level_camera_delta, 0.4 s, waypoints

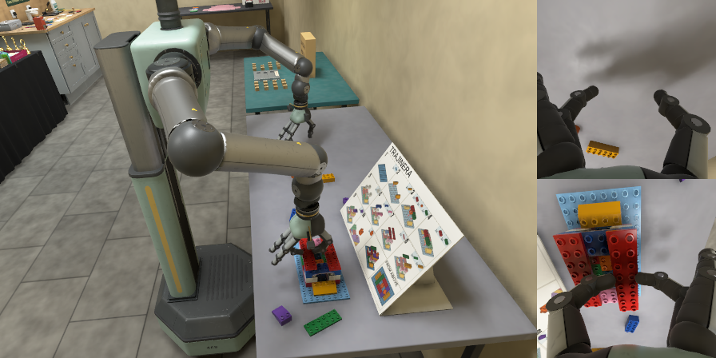R 66 725 679, 0 100 -1, -100 0 -9, 24, tips 0 -23 129, 23 94 136, 0 19 131, -23 96 135. L 103 738 1389, 0 100 1, 89 -1 46, 76, tips 0 48 145, 23 -102 129, 0 -46 146, -23 -101 131. Base. Camera 1558, -3 57 82, 100 6 0

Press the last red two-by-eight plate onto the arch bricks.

R501500502500500500485t500504498i500500499m500495498r500501499 L500500500500500500499t500500500i500501501m500500500r500497497 B500500500
